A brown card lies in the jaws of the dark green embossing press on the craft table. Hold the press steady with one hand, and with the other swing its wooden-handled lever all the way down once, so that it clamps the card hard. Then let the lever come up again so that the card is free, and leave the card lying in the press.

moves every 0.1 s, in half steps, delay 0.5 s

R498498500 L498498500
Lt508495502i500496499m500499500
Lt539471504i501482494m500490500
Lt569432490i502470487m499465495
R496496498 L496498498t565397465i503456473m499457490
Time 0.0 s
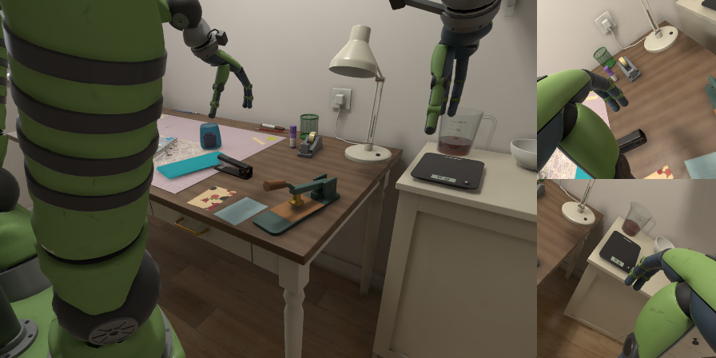C525 R570534379500600500559500581118t515472641i523610644m506610644e477477307 L475547460500600500441500419118t515527641i523390644m506390644e365477425

Lt520385445m498452478
Lt481412452i502481484m499473484
Li501493492m499485488
R498498500 Lt482484492m500494493
Rt500501500 Lt491495498
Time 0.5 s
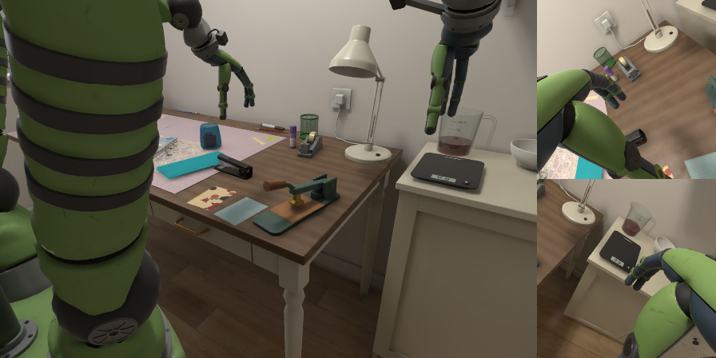C525 R570534379500600500559500581118t515472641i523610644m506610644e477477307 L476547460500600500441500419104t570486641i525367635m506367643e365477425

R494498502t500506502i500494500m500494500 L496500500500502500500m500497497
R490498504t500511502i500488500m500488500 L494504498500504500500
R478500512t500512504i500488500m500488500 L488508494502510500500
R468500519498502500500t500512501i500488500m500488500 L482516488502514498500
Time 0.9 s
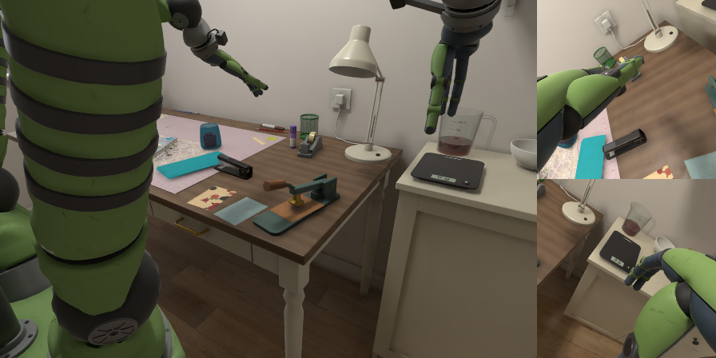C525 R570534379500600500559500581118t515472641i523610644m506610644e477477307 L475547459500600500441500419031t569381586i527339614m504330623e365477425

R451502529498502502500t500510500i500488500m500488500 L474524483504522498500
R437504539498502502500t500510499i500488500m500488500 L468534479504530500500
R423508548498504502500i500488500m500488500 L463542475504538500500
R413510554496504502500t500505501i500488500m500488500 L459550471506544500500
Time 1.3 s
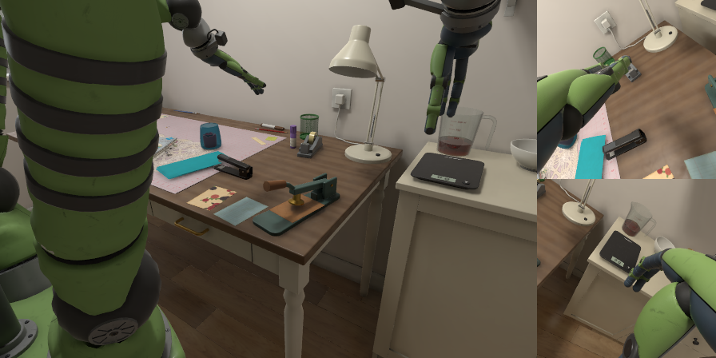C525 R570534379500600500559500581107t515480643i523602644m506602644e477477307 L475547459500600500440500420031t563378585i527338612m504326619e364477425

R405512560496504502500i500488500m500488500 L455554467506548498500
R401516562496504504500t500507499i500488500m500488500 L453558467506550498500
R399520562496504504500t500506500i500489500m500488500 L455560467506550500500
R399522562496504504500t500509501i500495500m500495500 L455562469506550500500
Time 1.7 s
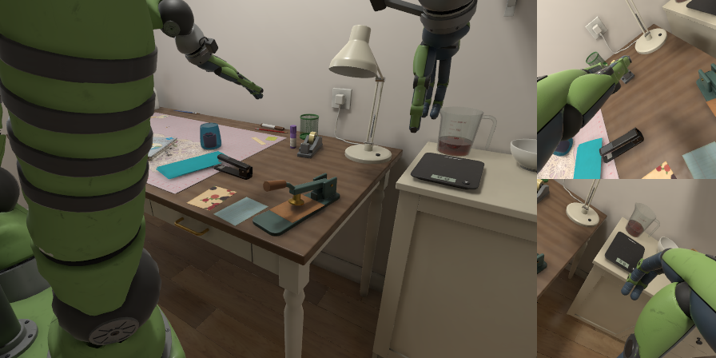C525 R562535384499600499559502580079t515493644i523587644m506588644e473476306 L472551457500600502431502428031t563378585i527338612m504326619e359476424

R401526562496504504500t500511501i500496500m500495500 L457564469506550500500
R403530562496504504500t500512501m500498500 L459564471506550498500
R403534560496504504500t500503501i500499500m500499500 L461566473506550500500
R405538560496504504500t500507501i499494498m500497499 L463568475506550500500
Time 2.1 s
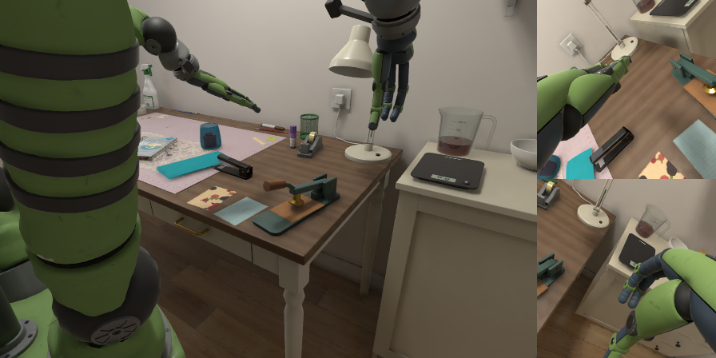C525 R547537394497600497561504579060t515497645i523572644m506573644e470476305 L465560452501600506414504449031t563378585i527338612m504326619e350476424

R407544556496504502500t500503500i500499500m500499500 L465568475506550500500
R413548554496504502500m500499500 L466568477506548500500
R419552550498504502500i500501501 L470566479506546500500
R427554544498504504500t499502500i500501500m500501500 L474564483506544500500
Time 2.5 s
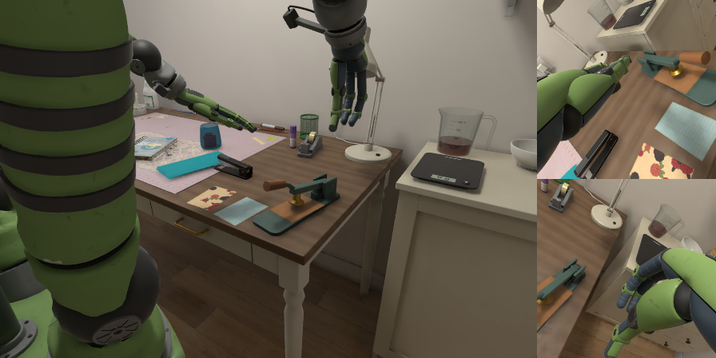C525 R532542404495600494563508577041t515510646i523567644m506566644e470475306 L458571448503600509403506475031t563378585i527338612m504326619e346476424

R437554539498504504500i500501500 L478558486506540498500
R447552531 L482550488504534498500
R457544525498502502500 L486540490504528498500
R468538517 L490534492502524500500
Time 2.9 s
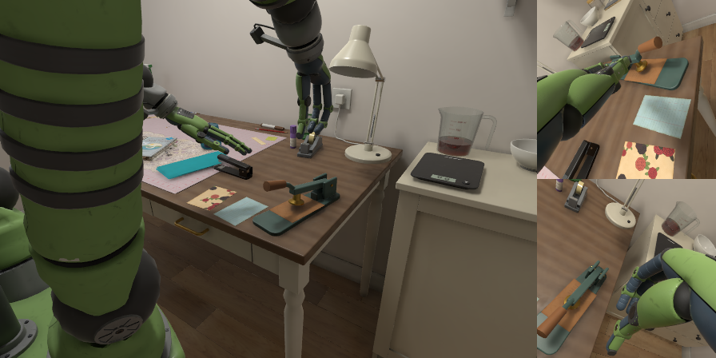C525 R517549413494599492565511575037t515514646i523565644m506565644e473476309 L453582444506599511400506503031t563378585i527338612m504326619e345478429

R478530514 L492526494502518500500
R486522508 L494518496502512500500
R490512504 L496510496502508500500
hold
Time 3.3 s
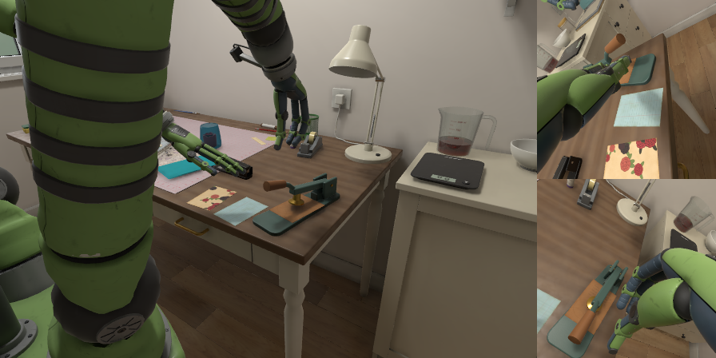C525 R507558419492599490566513574036t515515646i523566644m506566644e478476314 L450591442509599513403506524031t563378585i527338612m504326619e344482438

hold
hold
hold
R500500498
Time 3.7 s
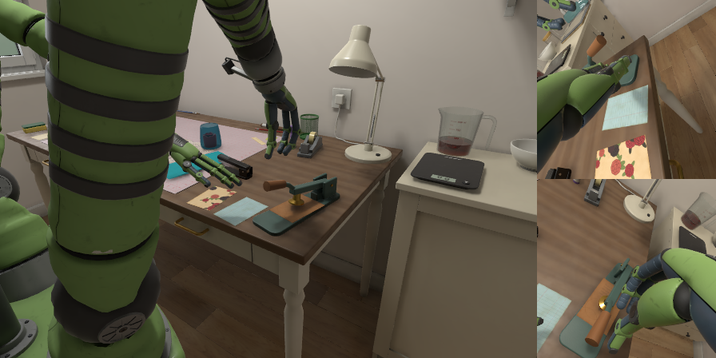C525 R504563422491599490566513574036t515515646i523566644m506566644e481477316 L449596441510599513406505534031t563378585i527338612m504326619e345484443

hold
L498498498
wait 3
R498500500t500503500i500497500m500497500 L508504494
R498502500t500505500i500495500m500495500 L522512488
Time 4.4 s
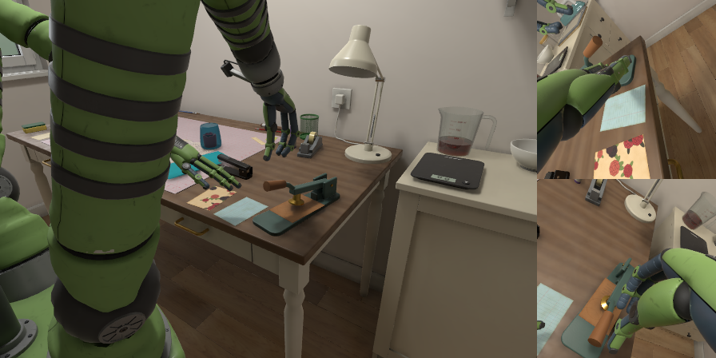C525 R503564422491599490566513574036t515515646i523566644m506566644e481477316 L449596441510599513407505535031t563378585i527338612m504326619e345484443

R498508500t500505500 L540524481
R498514500t500505500i500495500m500495500 L557532477
R498520500t500505500i500495500m500495500 L565540473
R498522500t500505500i500495500m500495500 L569546471
R498524500t500505500i500495500m500495500 L563550471
R498524500t500505500i500495500m500495500 L555550475
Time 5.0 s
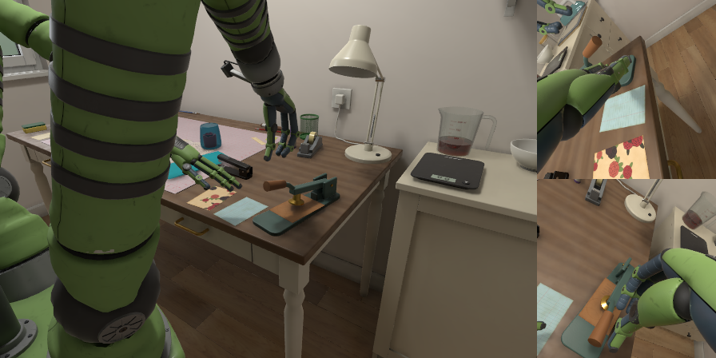C525 R503564422491599490566513574029t515519647i523563644m506563644e481477316 L451597440510599513407505535031t563378585i527338612m504326619e349485444

R498524500t500505500i500495500m500495500 L540550481
R498524500t500504500i500495500m500495500 L528550487
R498524500t500504499i500495500m500495500 L516546492
R498522500t500504499i500495500m500495500 L506542496
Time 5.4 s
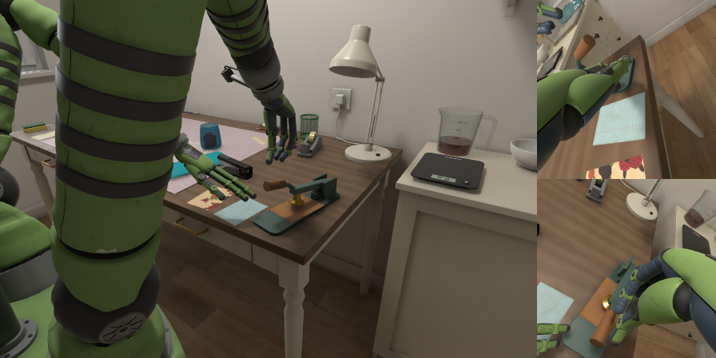C525 R503567422491599490566513574017t515525647i523557644m506557644e483478318 L461604436510599513407505535031t563378585i527338612m504326619e365486445

R498518500t500504499i500495500m500495500 L500536498
R498516500500500500500t500505500i500496500m500496500 L498534498
R498512500i500498499m500499499 L498532500
R500508500t501514499i498492496m500496498 L498530500i501502503
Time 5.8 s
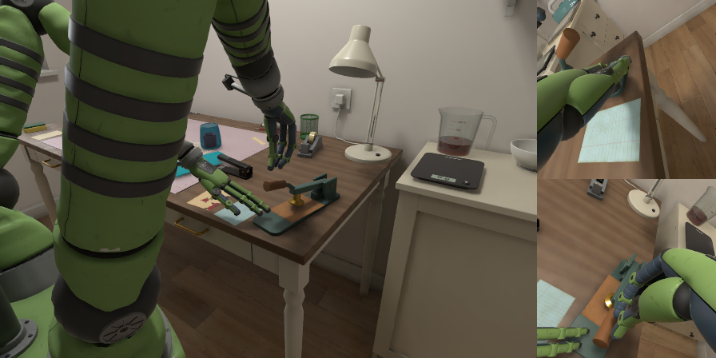C525 R503572422491599490566513574006t515530647i523551644m506551644e484478319 L468612433510599513407505535031t563378585i527338612m504326619e377488446

Rt501507500i499496498m500498499
R500500498t500503499i499498499m500499499 Lm502506507
Rm500499499 Li501505506m502507508
L496514498504498514500i502505507m502508509
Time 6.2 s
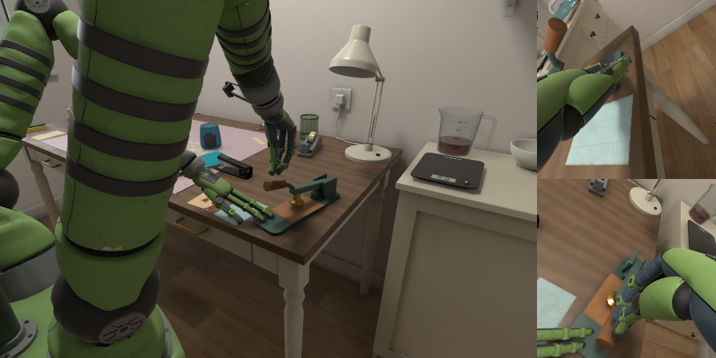C525 R503575422491599490566513574000t515534646i523546644m506545644e486478320 L469617433514598513407508535034t563378585i526335609m503322614e379491449

Rm500499500 Li502506507m502508510
Rt501503500i500497499 Li501508509m502508510
Rm500498500 Li501509509m502509510
Li501508509m502511512
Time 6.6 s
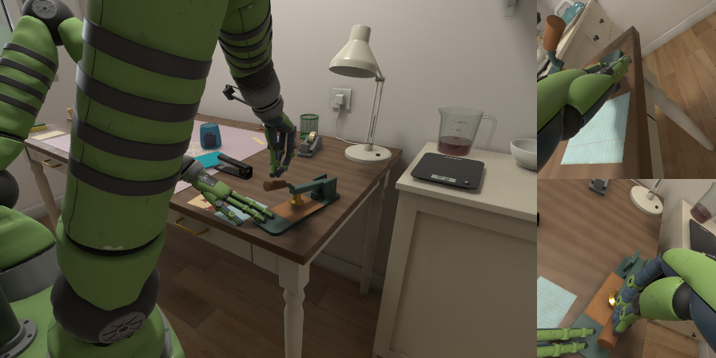C525 R503576423491599490566514574000t515536646i523546644m506545643e486479320 L469619433517598511407512535036t563378585i526334607m503321613e379493452

Ri499497499 Li501509509m502511512
R498496498t500504500 Li501508509
Li501509510m502511512
Lm502511513
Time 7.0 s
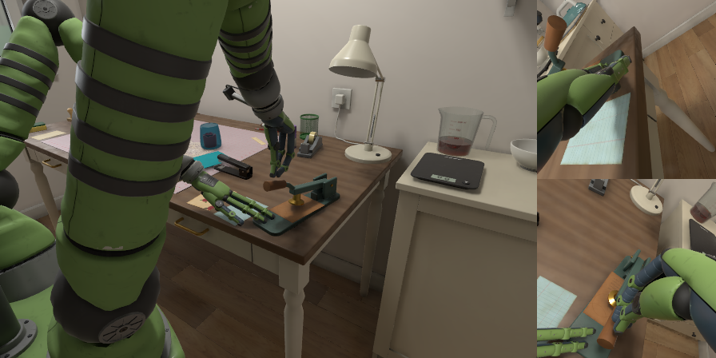C525 R503576422491599490566514574000t515536645i523546644m506546644e486479320 L469618433517598511407513534034t563378585i527335609m504322614e379493452

Li501509510m502512513
Lm502513513
Li501509510m502512512
Lm501513513
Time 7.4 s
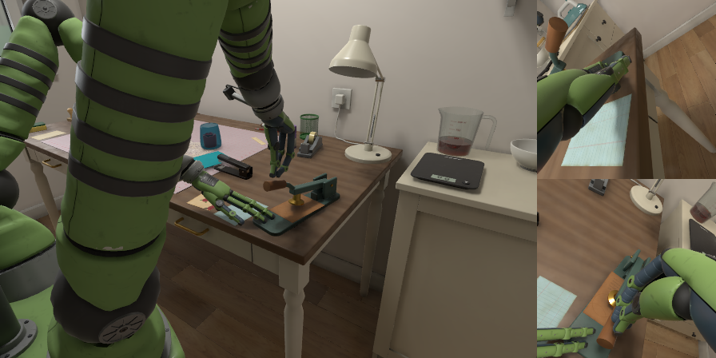C525 R503575422491599490566514574000t515536646i523545644m506545644e486479320 L470618433518598511407513534033t563378585i527336610m504324616e379493452

R498502498
R498506498 Li500509510
R496514498 Lm501513514
R496520498
R496528496 Lm501514514
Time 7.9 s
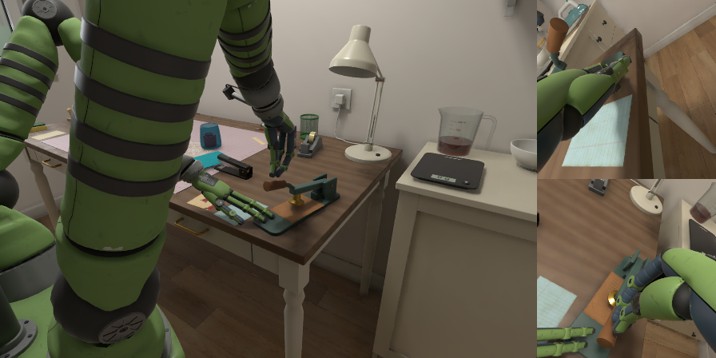C525 R503575422491599490566514574000t515536646i523545644m506545644e486479320 L470618433518598511407513534032t563378585i527337612m504325617e378493452

R496532494
R494536494t501509499i499494497m500497498 Li500509509
R492536494t502521497i497488494m499494496 Lm501514514
R494534494t503532494i495483491m499490495
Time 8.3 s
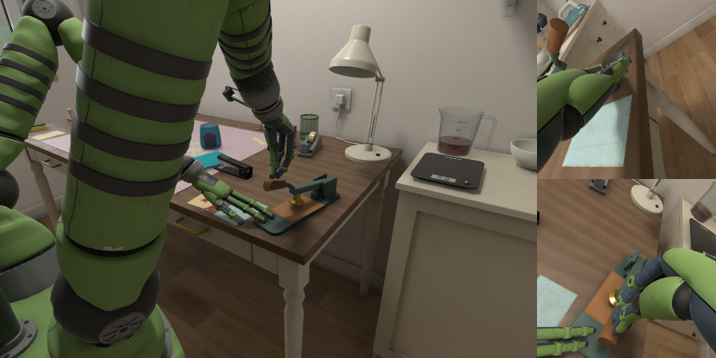C525 R502577422491599490566514574000t515536646i523545644m506545644e487479321 L470618433518598511407514534032t563378585i527337612m504325618e378493452

R494530494t503532493 Li501509508
R496528496t502522496i497490495m500494497 Lm502514514
R498524496t501509499i500496498m500497499
R500524498 Li501509509
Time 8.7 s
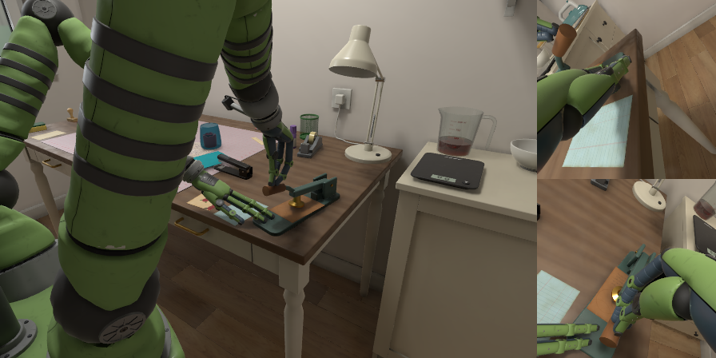C525 R502582422491599490566513574000t515536646i524544643m506544643e488479322 L470618432518598511407514535031t563378585i527338612m504326618e378493452

R500524498 Li501508508
R500528498t502515498i498492497m500495498
R500534496t502519497i497491495m500495497e522512512 Li501508509
R500536496t503519498i497491496
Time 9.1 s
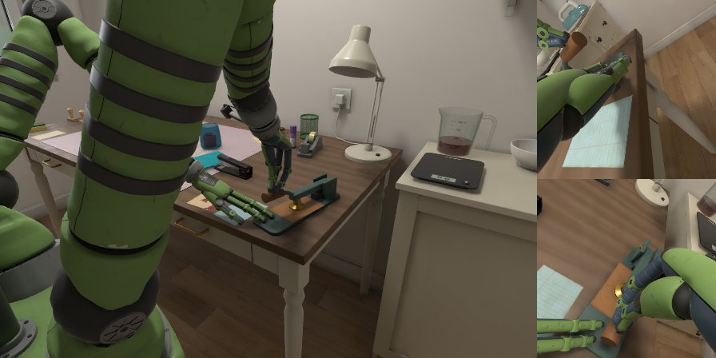C525 R501586421491599490566513574000t513538645i523543643m506545644e489480323 L470618432518598511407514534031t563378585i527338612m504326618e378493452

R500538496t503515498i497494497m500496498 Lm502515515
R500540494t503519497i497492496m500495497
R500540494t503522497i497491495m500494497
Rt504523497i497490495
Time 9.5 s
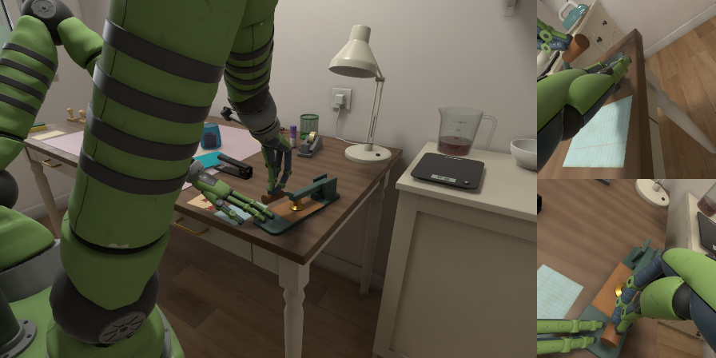C525 R501586421491599490566513574000t513537645i524542643m505544643e490480324 L470618432518598511407513534031t563378585i527338612m504326618e379493452

hold
Li501508508
hold
R500538494
R500530494t504522497
R500520494 Li501507508
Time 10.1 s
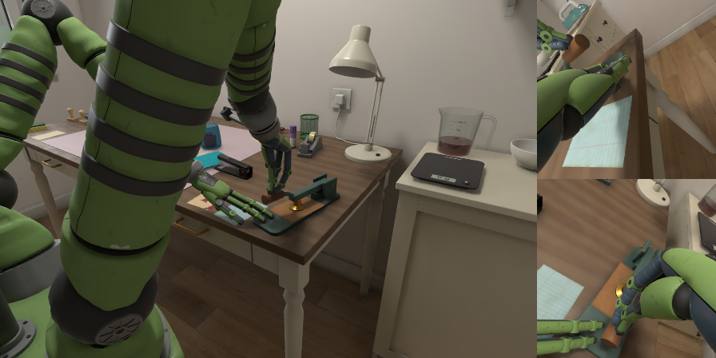C525 R501587421491599490566513574000t513537645i523542643m505544643e491481324 L470618432518598511407514534031t563378585i527338613m504326619e379493452

R500506494i497492495
R502488496t504520497m500495497
R504472500t503518498i498493496m500495498 Lm502516515
R506456504500500500500 Li501507507
R508450504t503516498 Lm502516515
R508448504t503514499i498493497m500495498 L490520502
R504452502t502501501i500504500m501505500 L488514502
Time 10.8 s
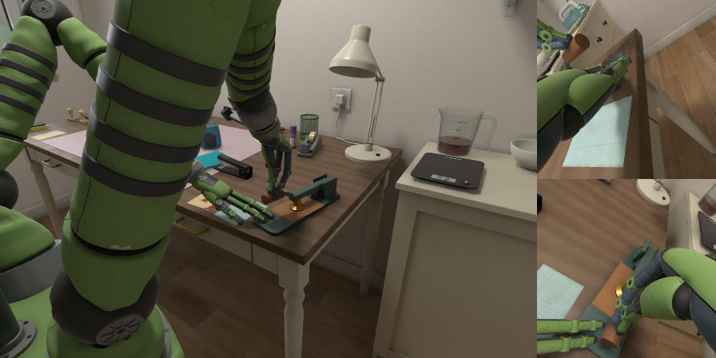C525 R501586421491599490566514574000t513538645i522542643m505544643e490481323 L470618432519598511407514534031t563378585i527338613m504326618e378493452

R500452498t501477502i501523502m501521502 L486502502
R494438490t501466500i500535501m501537502 L480482504
R486424480t501463498i501532500m500528499 L470460507
R475414463t500476497i499520499 L448438511
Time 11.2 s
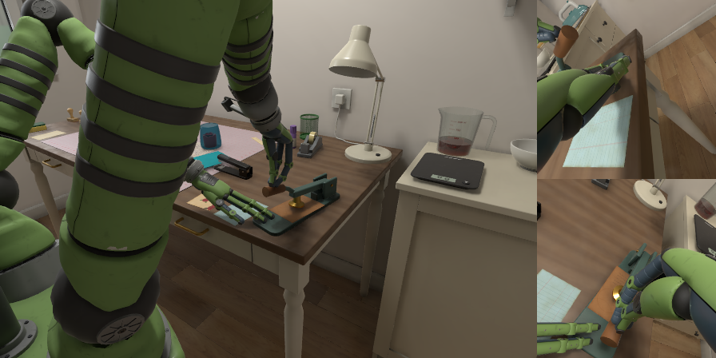C525 R502580422491599490566514574000t514539645i523543643m505545644e487479321 L470618433519598511407514534031t563378585i527338613m504326619e378493452

R467414451m500507498 L430422514i500499499
R461424443m500505500 L418416514i499495495m500502502
R461436439 L412420514i499494494m499490492
R463450441i500501500 L414428510i499496495m498488489e375476463
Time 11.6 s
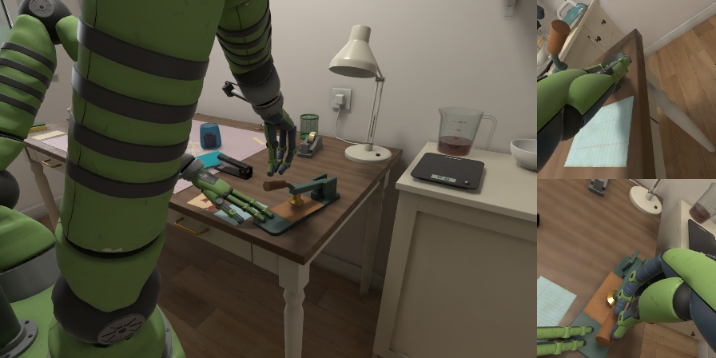C525 R502571421491599490566514574041t515515647i524570645m507572646e482478317 L469616433516598512407511535028t563378585i528341616m505330622e375491449

R467462447 L420434508m498489489e387478452
R471470453 L426436506i500499499m499494493e401476434
R473476457 L428438504e416472410
R477480459 L430438502e433464381
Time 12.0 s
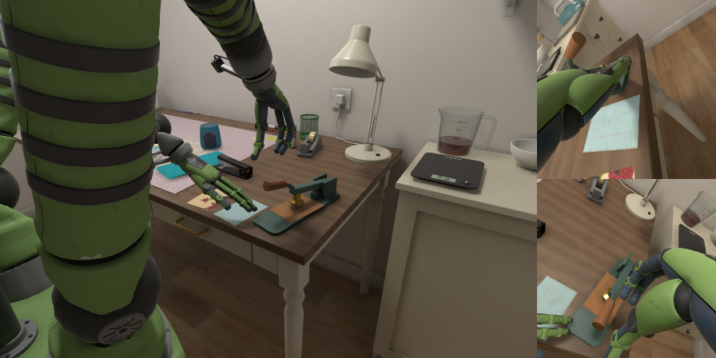C525 R498558414491599490566513574069t515499645i523583644m506583644e469475307 L458604435512598513406507535023t563378585i527341616m506340632e357485444

R479484468 L442448499
R485488476 L458462497
L476478497
hold
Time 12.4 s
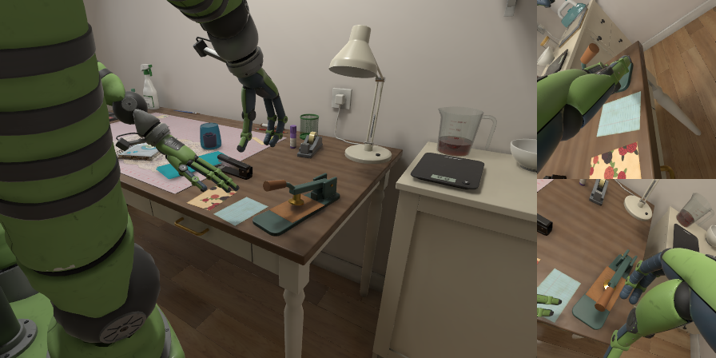C525 R492552406491599490566514574070t515499645i523583644m506584644e459475299 L445593437511599513406506534031t563378585i527338612m504327620e339481434

L494496500
hold
hold
hold
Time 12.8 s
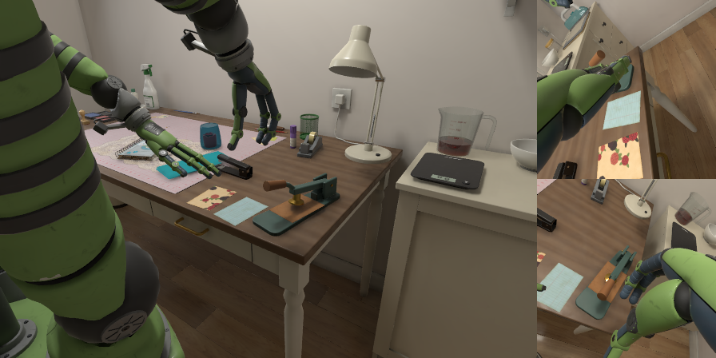C525 R489549401491599490566514574070t515499645i523583644m506584644e454476295 L436585437511599513406506535031t562378585i527338612m504327619e334476417

R500500498
hold
hold
hold
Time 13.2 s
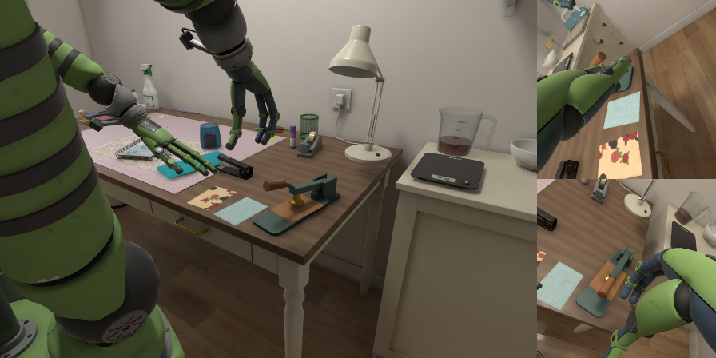C525 R489549400491599490566514574070t515499645i523583644m506584644e454476295 L435584437511599513406505535031t562378585i527338612m504327619e334475415

hold
hold
hold
hold
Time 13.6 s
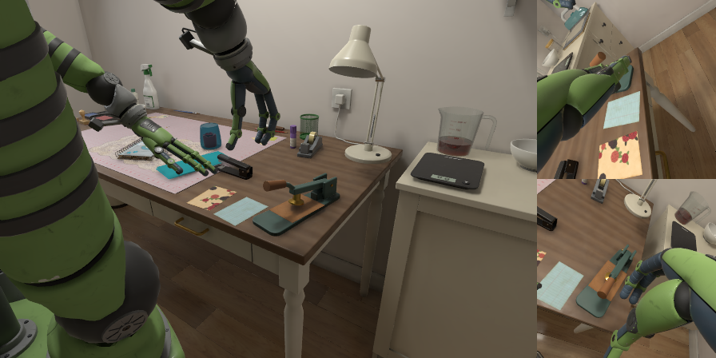C525 R489549400491599490566514574070t515499645i523583644m506584644e454476295 L435584437511599513406505534031t562378585i527338612m504327619e334475415

hold
hold
hold
hold
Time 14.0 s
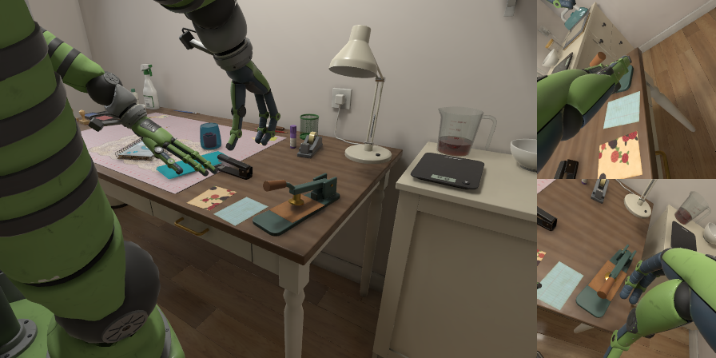C525 R489549400491599490566514574070t515499645i523583644m506584644e454476295 L435584437511599513406505534031t562378585i527338612m504327619e334475415

done
